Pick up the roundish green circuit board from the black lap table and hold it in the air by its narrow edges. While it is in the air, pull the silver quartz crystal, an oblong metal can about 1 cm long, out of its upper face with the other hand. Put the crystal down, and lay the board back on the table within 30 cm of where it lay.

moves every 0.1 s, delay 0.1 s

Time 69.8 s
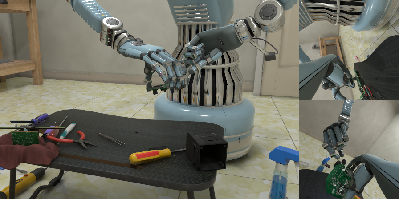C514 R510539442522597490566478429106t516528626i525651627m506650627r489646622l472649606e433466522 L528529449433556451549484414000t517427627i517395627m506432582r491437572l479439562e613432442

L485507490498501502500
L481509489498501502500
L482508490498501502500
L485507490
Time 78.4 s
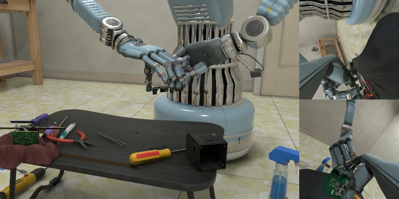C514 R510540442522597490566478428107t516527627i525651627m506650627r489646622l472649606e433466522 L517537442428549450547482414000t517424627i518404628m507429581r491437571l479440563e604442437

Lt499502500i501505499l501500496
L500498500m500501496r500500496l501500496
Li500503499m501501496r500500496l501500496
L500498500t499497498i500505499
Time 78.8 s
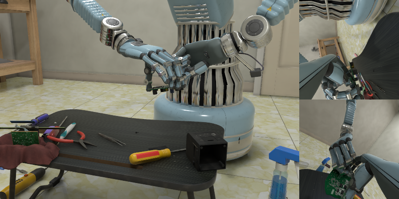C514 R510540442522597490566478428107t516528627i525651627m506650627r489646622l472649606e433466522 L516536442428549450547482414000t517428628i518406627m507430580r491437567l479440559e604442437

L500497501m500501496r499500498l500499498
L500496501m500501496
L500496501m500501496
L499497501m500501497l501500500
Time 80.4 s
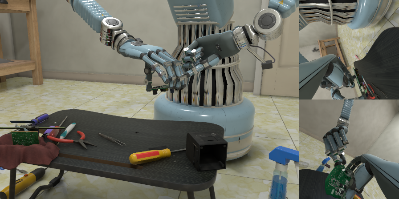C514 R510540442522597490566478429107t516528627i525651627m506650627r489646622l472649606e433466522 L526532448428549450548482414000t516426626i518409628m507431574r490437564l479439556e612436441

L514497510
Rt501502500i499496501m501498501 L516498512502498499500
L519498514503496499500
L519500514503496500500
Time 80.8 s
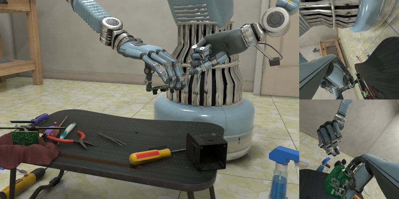C514 R510540442522597490566478429107t516528627i525651627m506650627r489646622l472649606e433466522 L533531453429550450549483414000t516426626i518409628m507431574r490437564l479439556e616433444

L515504513503496500500
L509508509503496499500
L504512506503496499500
L499518503503495499500e491515492
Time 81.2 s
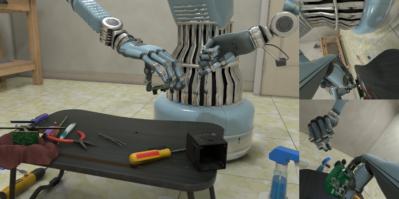C514 R510540442522597490566478429107t517527627i525651627m507650628r489646622l472649606e433466522 L540532458433552448554486417000t516426626i518409628m507431574r490437564l479439556e618433446

L495524501504494499500
L492529498505492499500
L492533498506490499500
L492536498506490500500
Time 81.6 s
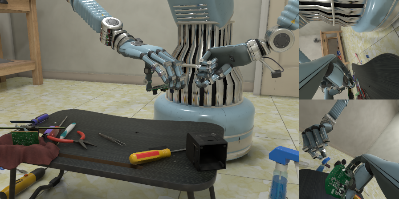C514 R510540443522597490566478428107t517527627i525651627m507650628r489646622l472649606e433466522 L538543458439557445562491422000t516426626i518409628m507431574r490437564l479439556e614443443

L493537498507490500500
L494537498506490499500t501498500i501503499
L496535499505492499500r500499499l501500499e488533502
L498530500503495500500m500501499e488528503
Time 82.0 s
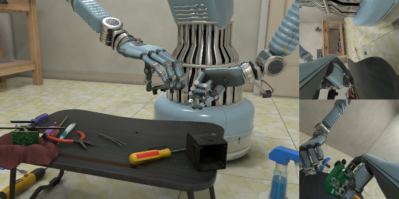C514 R510539442522597490566478428107t517527627i525651627m507650628r489646622l472649606e433466522 L535560457447562442573498431000t517427626i518409628m507431574r490437564l479439556e609459442

L499525500501497500500t501497499i500503499e491523504
L500518500
L500513500
hold
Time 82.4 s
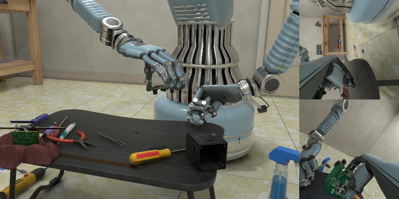C514 R510540443522597490566478429107t517527627i525651627m507650628r489646622l472649606e433466522 L535571456450564442576500435000t517427626i519409627m507432573r491437564l479438556e605470444

L500501501t500498500i500502500
Lt500499500i500501500
Lt500501500i500499500l500500501
Lt500503500i499496500l500500501
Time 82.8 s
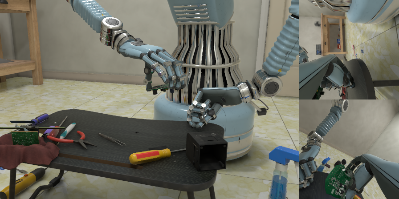C514 R510539442522597490566478429107t517527627i525651627m507650628r489646622l472649606e433466522 L535572456450564441576500435000t517427627i518410627m507432573r491437564l479438556e604471444

Lt500504501i499494500l501500500
Lt500504499i498485500m500500503r500500503l501500502
Lt500502499i498484500m500498504l501501504
L500500500t499500498m500498505r500499504
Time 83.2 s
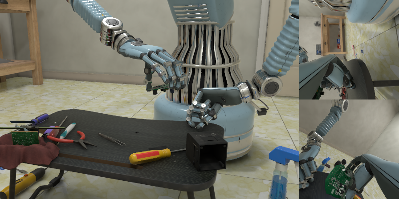C514 R510540442522597490566478429107t517527627i525651627m507650628r489646622l472649606e433466522 L535573457450564441576500435000t517431627i517403627m507432573r491437564l479438556e604471444

Lt500499497i500499500m500499506r500500503l501501504
Lt499502499i500503500r500500503l501500502
Lt499499503l501500502
Lt499495502i500502500r500500502
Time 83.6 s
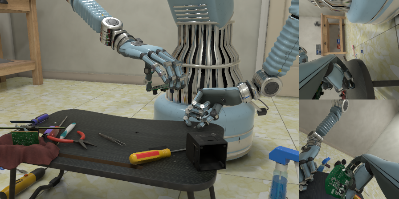C514 R510540442522597490566478429107t517527627i525651627m507650628r489646622l472649606e433466522 L535573457450564442576500435002t517431624i516394627m507431580r491437569l479440561e604471444

Lt500494501r500500502
R500501500 L500498500t500498500i500495500
R500511500501500502500 L501488500t500505500i500493500
R501522500502500505500 L503476500t500503500
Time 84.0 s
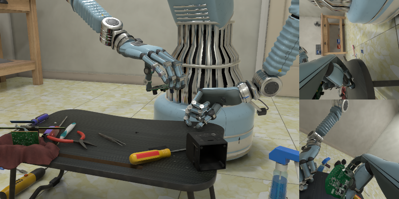C514 R510540442522597490566478428107t517527627i525651627m507650628r489646622l472649606e433466522 L535572457450564442576500435000t516429627i516394627m507430581r491437571l479440563e604471444

R502530500504501508500 L507465499t500506499
R502536499505501509500 L513459499t500503500
R501538499505500510500 L521461499
R501537499505500509500 L527468499t500496498m500502500e515463502
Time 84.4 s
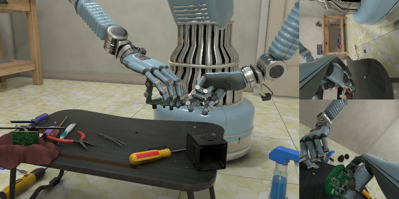C514 R510553442512599495568488427107t517527627i525651627m507650628r489646622l472649606e439468516 L538558456451564441576500435013t516438629i516388627m507429582r491437571l479440563e611458443

R501531499503501506500 L527478499
R500525500501501503500t499503500i500497501m499499500 L522486499
R500519501 L513494500
R500512500t499502500i500498501
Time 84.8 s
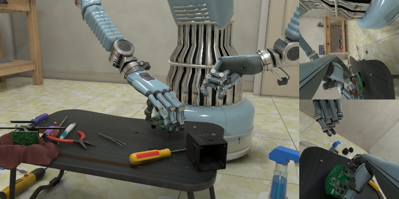C514 R510567442503600500568499426106t517527627i525651627m507650628r489646622l472649606e446473511 L549548456450564441576500435011t517436627i516388627m507429582r491437571l479440563e617446444

R501506500t500501500i500499500m501499500 L501500500
Rt501498500i500501500m501501500r500501500l500501500
Rt501496500i500503500m501503500r500504500l500504499
Ri500503500m500503500l499507497 L500500500
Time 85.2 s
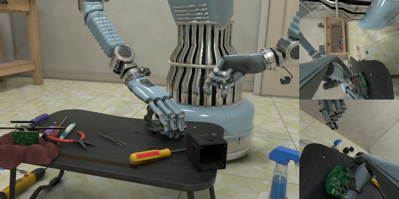C514 R510571442502600500568498426107t516527626i525652627m507651627r489646622l472649606e448476512 L550548456450564442576500435010t517436627i516388627m507429582r491437571l479440563e617445445

R499500501l500504498
Rt500498500m500502500r500507500l500502499
hold
hold
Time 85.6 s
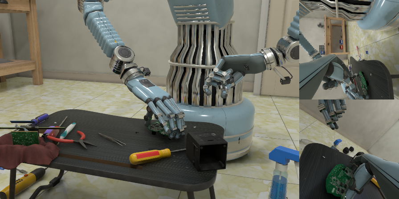C514 R509571442502600500568498426108t517524626i525655627m507654627r489651622l472655604e448476512 L550548456450564442576500435010t517436627i516388627m507429582r491437571l479440563e617445445

Rm500501500
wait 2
R501496499
R502492498
R502483499
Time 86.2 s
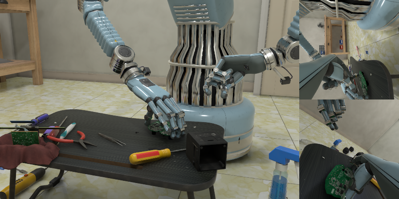C514 R510570442502600500568498426108t517523626i525655627m507655628r489656622l472655603e448476512 L550548456450564442576500435010t517436627i516388627m507429582r491437571l479440563e617445445

R500474502
R497464507497500497500
R495459514494500494500
R493462522491500491500 Lm500501500
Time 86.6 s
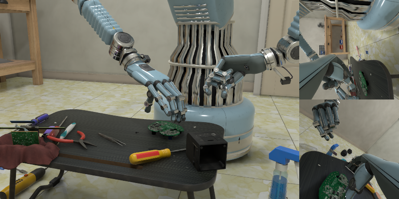C514 R509557444505600497567494426108t517523626i525655627m507655628r489656622l472655603e442468512 L550548456450564441576500435010t517436627i516388627m507429582r491437571l479440563e617445445

R491469527489500489500
R489480527490500491500
R491488523493500494500
R495494514
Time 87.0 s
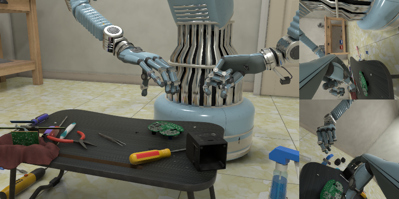C514 R506545454518597483565475428108t517523626i525655627m507655628r489656622l472655603e430473534 L550548456450564442576500435010t517436627i516388627m507429582r491437571l479440563e617445445

hold
hold
hold
hold
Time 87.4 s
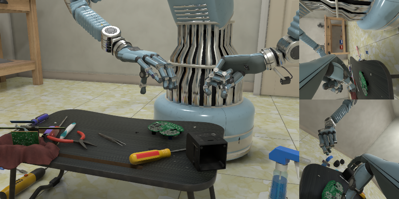C514 R505544456519596481565473429108t517523626i525655627m507655628r489656622l472655603e429475540 L550548456450564441576500435010t517436627i516388627m507429582r491437571l479440563e617445445

R500500500
hold
hold
hold
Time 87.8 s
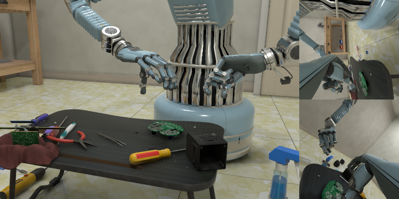C514 R505544456519596482565473429108t517523626i525655627m507655628r489656622l472655603e429475540 L550548456450564441576500435010t517436627i516388627m507429582r491437571l479440563e617445445

hold
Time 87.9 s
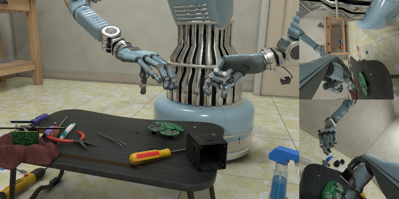C514 R505544456519596482565473429108t517523626i525655627m507655628r489656622l472655603e429475540 L550548456450564441576500435010t517436627i516388627m507429582r491437571l479440563e617445445

hold
hold
hold
hold
hold
Lm499501500
hold
Lm500501500
hold
hold
Lm500501500
hold
hold
Lm501501500
hold
hold
Lm500501500
done
